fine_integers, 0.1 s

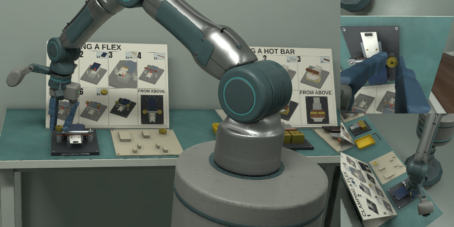R 597 404 64, 4 10 -99, 36 93 10, 25. Camera -1053 498 727, 90 -25 -34, -24 -97 7
59690,40400,6362,5744,30617,1578,2467

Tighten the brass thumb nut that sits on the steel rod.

59504,39486,6148,8136,30036,1317,995
